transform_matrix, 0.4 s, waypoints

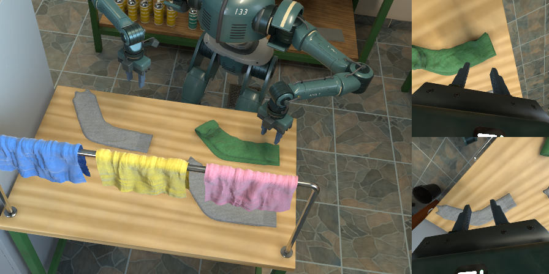R 447 -178 974, 0 0 -100, 17 99 0, 44. L 399 330 929, 0 3 -100, 29 96 3, 47. Base. Camera 1440 508 2210, -57 -23 -79, -45 89 7
right matrix: -0.986 0.166 0.001 0.447 0.166 0.986 0.003 -0.178 0.000 0.003 -1.000 0.974; gripper: 0.044
left matrix: -0.956 0.293 0.002 0.399 0.293 0.956 0.026 0.330 0.005 0.025 -1.000 0.929; gripper: 0.047
base: 0.000 0.000 0.000

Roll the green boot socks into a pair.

left matrix: -0.906 0.420 0.050 0.391 0.423 0.900 0.106 0.190 -0.001 0.117 -0.993 0.888; gripper: 0.044
